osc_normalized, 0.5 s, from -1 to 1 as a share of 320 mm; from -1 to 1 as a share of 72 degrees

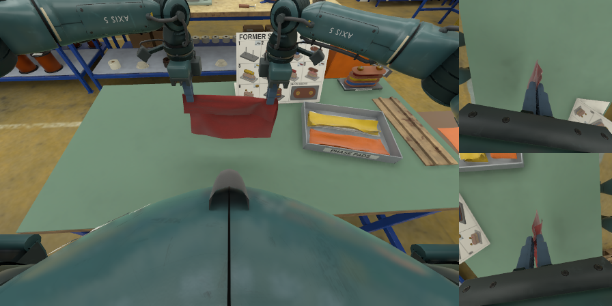R 531 -121 1087, 0 -1 -100, -100 3 0, 7. L 539 119 1088, 0 -1 -100, 100 -4 0, 2. Base. Head 0 55. Camera 101 2 1421, 57 0 -82, 0 -100 0

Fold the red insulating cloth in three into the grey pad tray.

[0.000, 0.000, 0.000, 0.000, 0.000, 0.000, 0.89, 0.000, 0.000, 0.000, 0.000, 0.000, 0.000, 0.95, 0.027, -0.109, -0.015, 0.000, 0.000]
